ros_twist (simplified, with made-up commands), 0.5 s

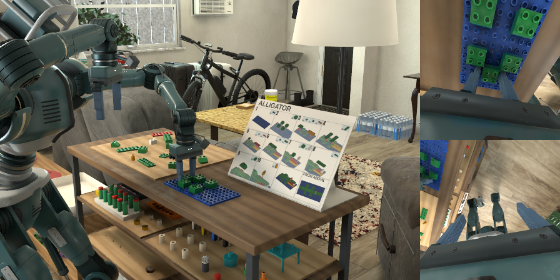R 332 -120 327, 0 0 -100, 0 -100 0, 110. L 461 207 25, 0 0 -100, -65 -76 0, 39. Base. Camera 825 -1292 590, -18 95 -27, 98 18 -1

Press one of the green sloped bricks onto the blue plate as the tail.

right_twist: {linear: {x: 0.000, y: 0.000, z: 0.000}, angular: {x: 0.00, y: 0.00, z: 0.00}}
right_gripper: {position: 0.110}
left_twist: {linear: {x: -0.011, y: 0.027, z: 0.051}, angular: {x: 0.00, y: 0.00, z: -0.05}}
left_gripper: {position: 0.040}
cmd_vel: {linear: {x: 0.000, y: 0.000}, angular: {z: 0.000}}
